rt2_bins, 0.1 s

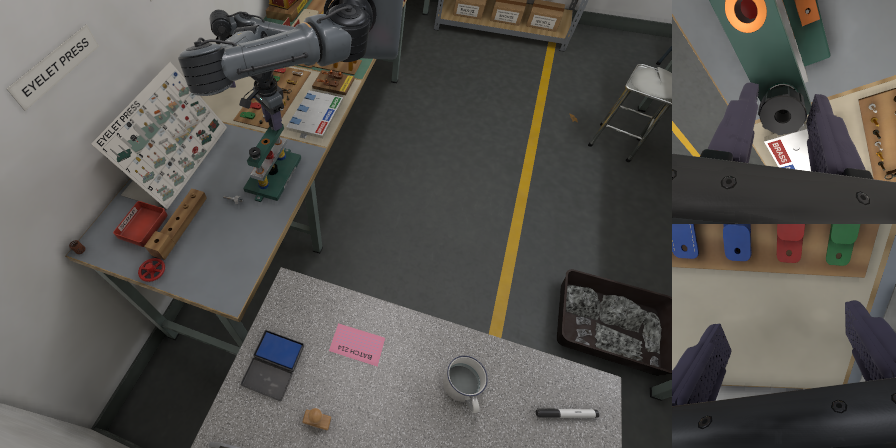R 516 -138 935, 0 0 -100, 0 100 0, 94. L 296 162 989, 0 0 -100, 71 -71 0, 42. Base. Camera -63 1172 1919, 9 -55 -83, -99 -12 -4

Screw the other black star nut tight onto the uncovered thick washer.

0 128 128 128 128 128 128 0 128 128 128 128 128 167 142 128 128 128
